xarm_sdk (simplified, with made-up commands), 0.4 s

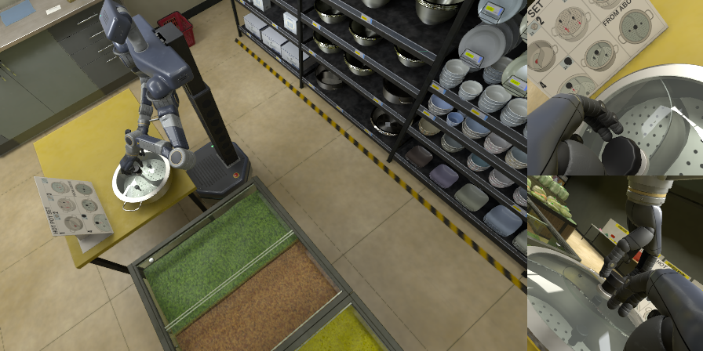R 322 91 906, 40 43 -81, 56 59 59, 52, tips 16 14 124, 24 81 125, 6 81 126, -10 40 66, -21 39 59. L 411 183 935, -1 -1 -100, -99 11 1, 53, tips 15 -12 124, 24 -80 125, 6 -81 126, -10 -40 66, -21 -39 59. Base. Camera 159 1300 2163, -18 -45 -88, -80 59 -13
right.set_servo_cartesian([321.5, 90.7, 905.6, 144.1, 0.0, 136.5])
right.set_gripper_position(461)
right.move_thumb(16.2, 14.1, 123.5)
right.move_index(24.1, 81.2, 125.5)
right.move_middle(6.1, 81.2, 125.5)
right.move_ring(-9.6, 40.2, 65.9)
right.move_little(-21.0, 38.9, 59.4)
left.set_servo_cartesian([411.0, 182.5, 934.7, 179.7, -0.4, -96.4])
left.set_gripper_position(473)
left.move_thumb(15.3, -12.3, 124.3)
left.move_index(24.3, -80.4, 125.3)
left.move_middle(6.3, -81.0, 125.5)
left.move_ring(-10.0, -40.2, 65.8)
left.move_little(-21.5, -39.0, 59.5)
base.move(0.0, 0.0, 0.0)

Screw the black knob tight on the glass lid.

right.set_servo_cartesian([324.0, 89.2, 899.1, 144.2, 0.2, 136.3])
right.set_gripper_position(560)
right.move_thumb(16.2, 2.4, 123.6)
right.move_index(24.1, 81.0, 125.5)
right.move_middle(6.1, 81.1, 125.5)
right.move_ring(-9.7, 40.0, 65.2)
right.move_little(-20.7, 39.5, 58.6)
left.set_servo_cartesian([412.9, 182.0, 934.5, 180.0, -0.2, -56.0])
left.set_gripper_position(475)
left.move_thumb(15.4, -11.7, 124.3)
left.move_index(24.3, -81.0, 125.3)
left.move_middle(6.4, -81.2, 125.6)
left.move_ring(-10.1, -40.4, 65.6)
left.move_little(-21.0, -39.0, 59.4)
base.move(-0.1, 0.0, 0.0)
